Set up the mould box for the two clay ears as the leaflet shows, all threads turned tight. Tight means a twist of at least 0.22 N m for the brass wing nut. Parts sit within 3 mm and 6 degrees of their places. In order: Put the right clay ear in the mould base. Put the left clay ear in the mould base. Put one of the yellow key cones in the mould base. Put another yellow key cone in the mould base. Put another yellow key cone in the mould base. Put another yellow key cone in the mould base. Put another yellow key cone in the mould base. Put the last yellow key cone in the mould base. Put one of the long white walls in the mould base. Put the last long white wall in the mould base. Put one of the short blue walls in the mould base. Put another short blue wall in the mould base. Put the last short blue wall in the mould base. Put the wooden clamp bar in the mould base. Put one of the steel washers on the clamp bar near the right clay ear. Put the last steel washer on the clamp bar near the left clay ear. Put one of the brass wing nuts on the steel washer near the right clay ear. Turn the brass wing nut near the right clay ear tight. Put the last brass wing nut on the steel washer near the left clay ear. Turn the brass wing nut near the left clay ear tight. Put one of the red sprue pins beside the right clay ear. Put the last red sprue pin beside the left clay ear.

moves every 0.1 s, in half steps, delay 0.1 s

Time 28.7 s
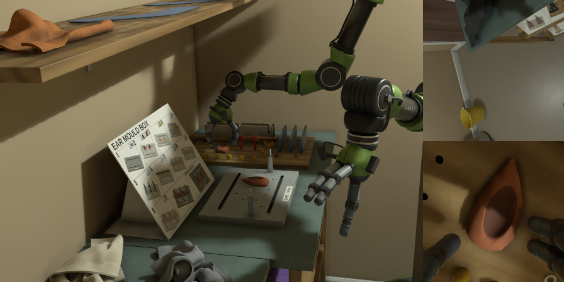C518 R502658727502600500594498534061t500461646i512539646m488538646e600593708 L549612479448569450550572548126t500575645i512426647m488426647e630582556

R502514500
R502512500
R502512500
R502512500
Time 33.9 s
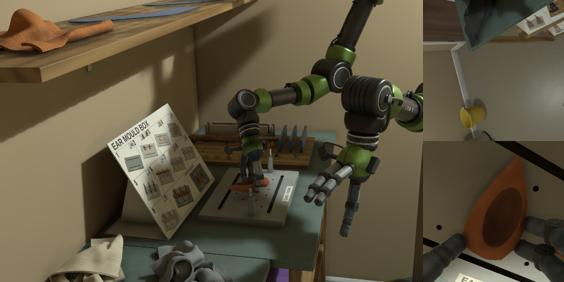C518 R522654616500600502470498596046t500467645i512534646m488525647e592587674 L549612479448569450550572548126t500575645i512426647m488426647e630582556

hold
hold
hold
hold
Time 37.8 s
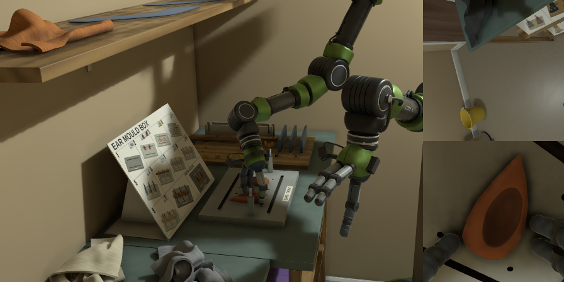C518 R523661614501600501465499594064t500460646i512541646m488542646e590585672 L549612479448569450550572548126t500575645i512426647m488426647e630582556

R502444502
R502430502
Rm500499500
R502482502
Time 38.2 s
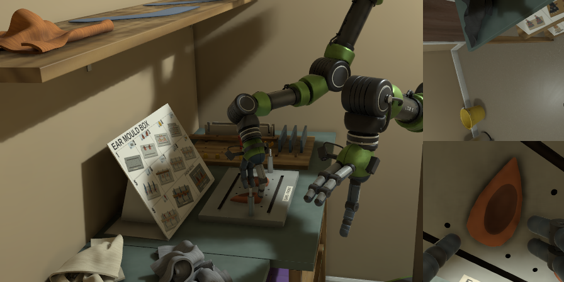C518 R523654614500600501465499594061t500461645i512539646m488539647e591586673 L549612479448569450550572548126t500575645i512426647m488426647e630582556

R502504502
hold
hold
hold
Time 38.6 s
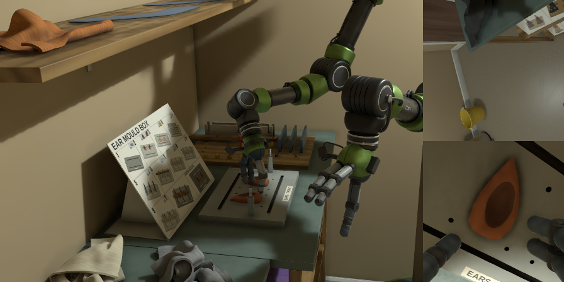C518 R523652614501600501465499594060t500461645i512539646m488538647e591586673 L549612479448569450550572548126t500575645i512426647m488426647e630582556

hold
Rt500498500i500501500m500501500
Rt500490502i500509502m500509502
Rt500479503i500517503m500521503
Rt500472501i500529501m500530500
Rt500475498i500527498
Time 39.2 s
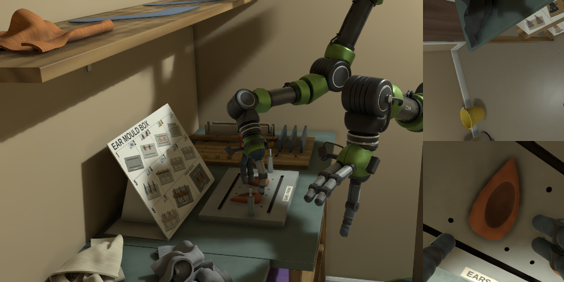C518 R523652614501600501465499594079t500451648i512547649m488547649e591586673 L549612479448569450550572548126t500575645i512426647m488426647e630582556

Rt500483497m500517497
hold
Ri500503499
hold
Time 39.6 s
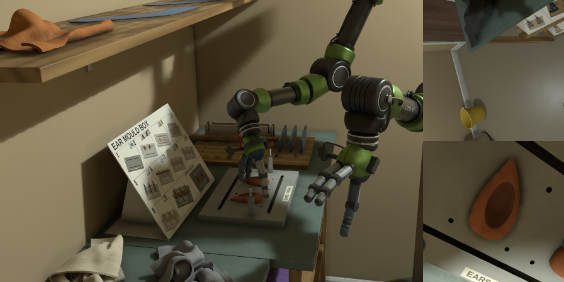C518 R523652614501600501465499594126t500426646i512573647m488573647e591586673 L549612479448569450550572548126t500575645i512426647m488426647e630582556

R501488504500498502500t500508500i500493500m500492500
R501468504t500512500i500488500m500488500
R504444513495492507500t500512500i500489500m500489500
R505418525488482518500t500511499i500489499m500490499
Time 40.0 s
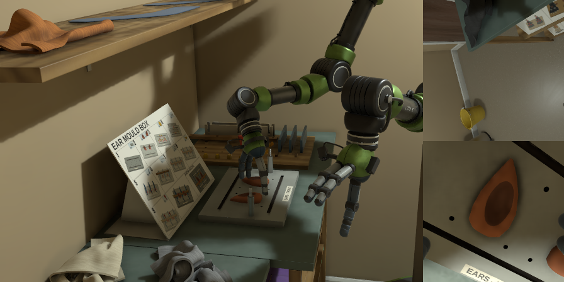C518 R523649614500600501464499593113t500434646i512564647m488564647e592586673 L549612479448569450550572548126t500575645i512426647m488426647e630582556

R506412540482470529500t500511500i500489500m500489500
R509420549480460541500t500512500i500489500m500489500
R510436555481456547500t500512500i500488500m500488500
R511452559484454552500t500512496i500488496m500489497
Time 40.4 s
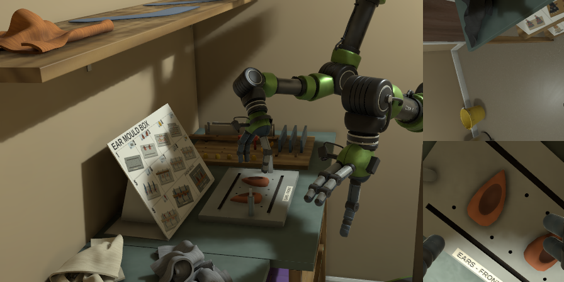C518 R524636620483598490449500586087t500448646i512551647m488552647e599591679 L549612479448569450550572548126t500575645i512426647m488426647e630582556

R511464561488454553500t500512491i500488492m500489493
R510472563494452552500t500514485i500487485m500487487
R509478567502452551500t500512488i500489488m500488487
R509482569513452549500t500511492i500490492m500489491
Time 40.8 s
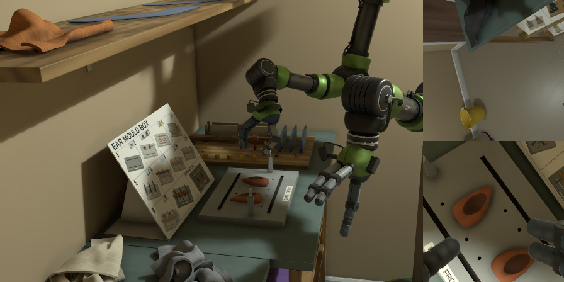C518 R524630629460588476429487570053t500465634i512534636m488535637e611596688 L549612479448569450550572548126t500575645i512426647m488426647e630582556

R511486571519452547500t500510497i500490497m500490496
R508490573528452544500t500506499i500494499m500491499
R508494575533452539500t500505500i500495500
R508498575540452536500t500505500i500495500m500494500
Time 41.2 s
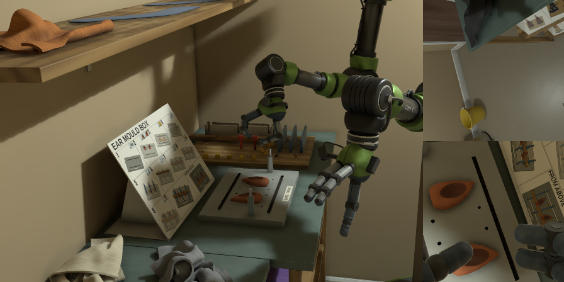C518 R525627641445578471420460545032t500475630i512524631m488524631e620598693 L549612479448569450550572548126t500575645i512426647m488426647e630582556

R510498575543454531500t500502499i500499499m500499499
R508498575547454530500t500505497i500496498m500496498
R508498575550456526500t500502499i500499499m500498499
R508500575553456522500t500505498i500496499m500495499
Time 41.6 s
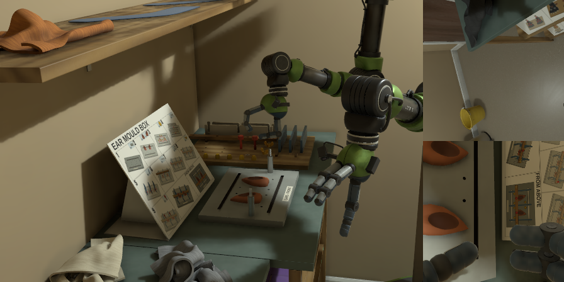C518 R526627653438574474422438511024t500480628i512521630m488520630e626599695 L549612479448569450550572548126t500575645i512426647m488426647e630582556

R508500575553456519500t500508497i500494498m500494498
R508500575554456517500t500499502i500499501m500501501
R506500574556456517500
R508502575556458515500
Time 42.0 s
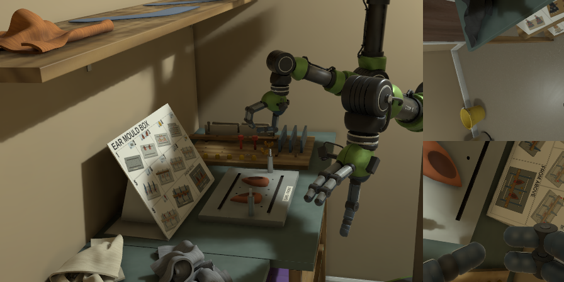C518 R527627665435574480432432472016t500483628i512517629m488516629e630599697 L549612479448569450550572548126t500575645i512426647m488426647e630582556

R508502575557458513500
R508506575557458509500
R506510574556456503500
R504518572556456497500
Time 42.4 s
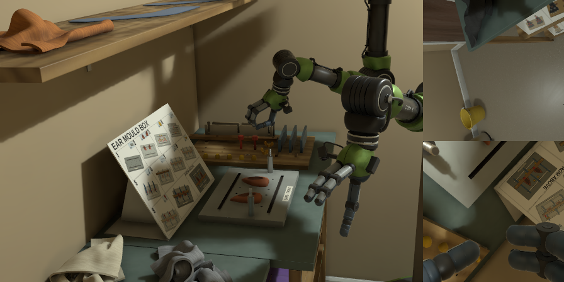C518 R528628678435574487448443436022t500480630i512519630m488519631e635599698 L549612479448569450550572548126t500575645i512426647m488426647e630582556

R505524570555456490500
R505532570552456484500
R505542566548456475500
R502552562541456465500
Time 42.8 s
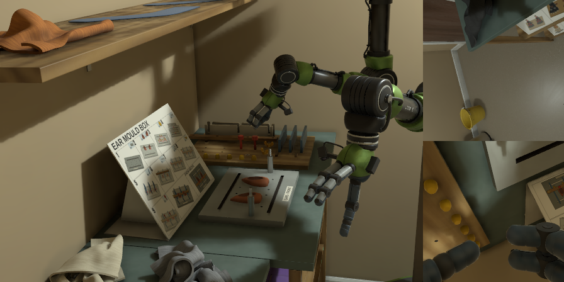C518 R529632690442581495466470411022t500480630i512519630m488519631e637599699 L549612479448569450550572548126t500575645i512426647m488426647e630582556

R501562555533460456500
R499572547525464446500
R499582538516472440500
R497594528508478438500
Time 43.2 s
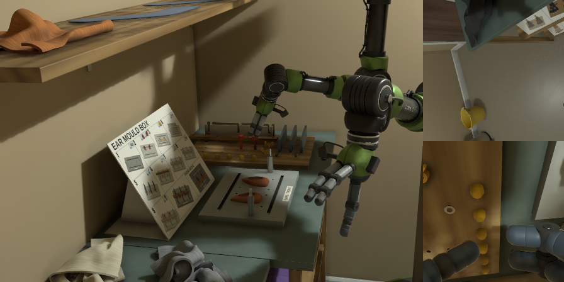C518 R530644698466594500483494402022t500480630i512519630m488519631e632599697 L549612479448569450550572548126t500575645i512426647m488426647e630582556

R498592520502484445500
R500574512500492457500
R501548506499496471500
R502524502
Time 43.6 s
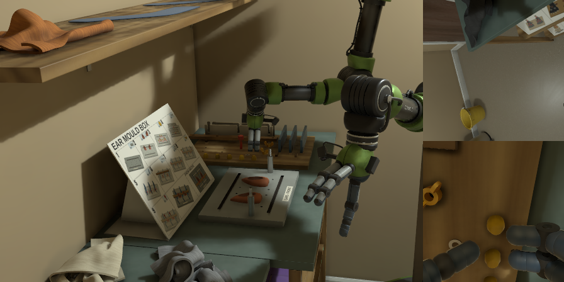C518 R529657701493600500491499400022t500480630i512519630m488519631e618598696 L549612479448569450550572548126t500575645i512426647m488426647e630582556

hold
R502502500500500498500
hold
hold
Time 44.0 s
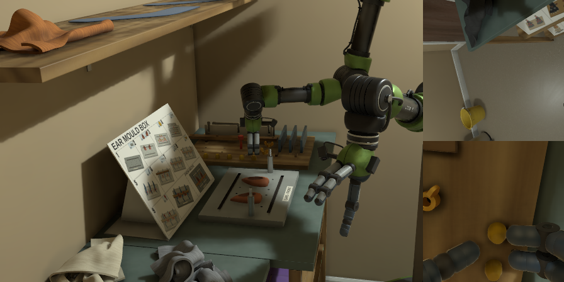C518 R530660702500600500491500400022t500480630i512519630m488519631e614597695 L549612479448569450550572548126t500575645i512426647m488426647e630582556

hold
R500502500
R500508500
R500512498
R500514500
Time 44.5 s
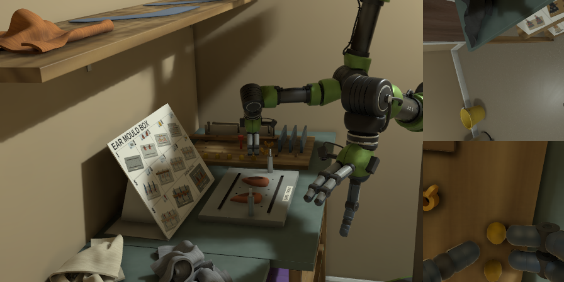C518 R530661701500600500491500400022t500480630i512519630m488519631e614597695 L549612479448569450550572548126t500575645i512426647m488426647e630582556

R502514500
R502514500
R502514500
R502512500
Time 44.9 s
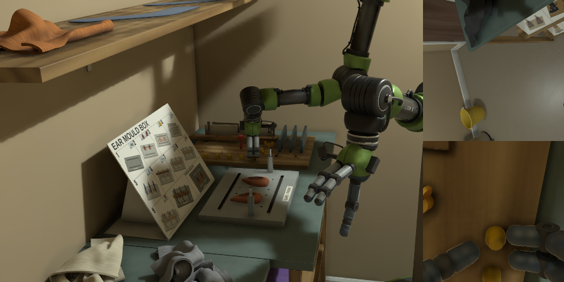C518 R529663701500600500491500400022t500480630i512519630m488519631e613597695 L549612479448569450550572548126t500575645i512426647m488426647e630582556

R502512502
R502514502
hold
hold
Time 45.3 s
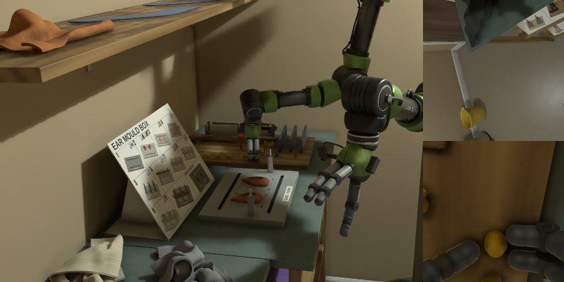C518 R529666701500600500491500400022t500480630i512519630m488519631e613597695 L549612479448569450550572548126t500575645i512426647m488426647e630582556

hold
Rt500502500i500498500m500498500
Rt500505500i500495500m500495500
hold
Rt500505500i500495500m500495500
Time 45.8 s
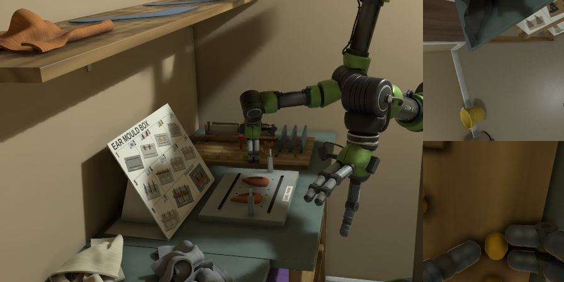C518 R529666701500600500491500400018t500482629i512517630m488517631e613597695 L549612479448569450550572548126t500575645i512426647m488426647e630582556

Rt500504500i500495500m500495500
Rt500499500i500501500m500495500
Rt500501500i500499500m500500499
Rt500503498i500498498m500499498
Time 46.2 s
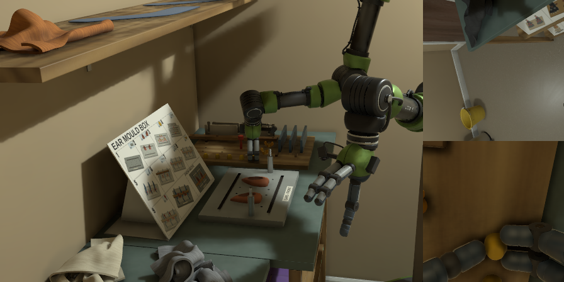C518 R529666701500600500491500400011t500485629i512514631m488513631e613597695 L549612479448569450550572548126t500575645i512426647m488426647e630582556

Rt500505497i500496498m500498498
hold
Rt500504498
R502498500i500496498m500497499
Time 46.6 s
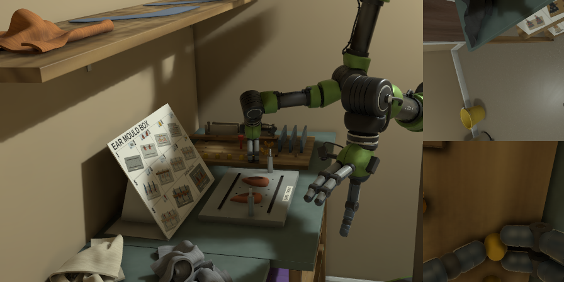C518 R529666701500600500491500400011t500486628i512514630m488513630e613597695 L549612479448569450550572548126t500575645i512426647m488426647e630582556

R502496500
R502490502
R502484502
R502468502
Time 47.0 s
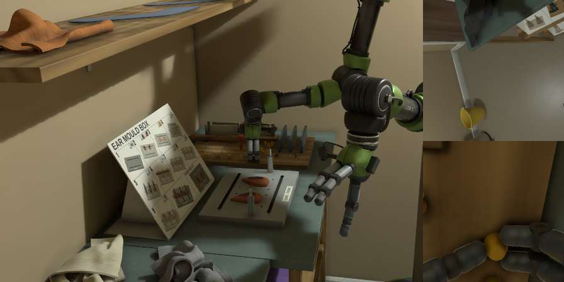C518 R530666701500600500491500400010t500486628i512514631m488513630e613597695 L549612479448569450550572548126t500575645i512426647m488426647e630582556

R502448500
R501420494500496500500
R505396485500492500500
R509388465500482500500i500495498
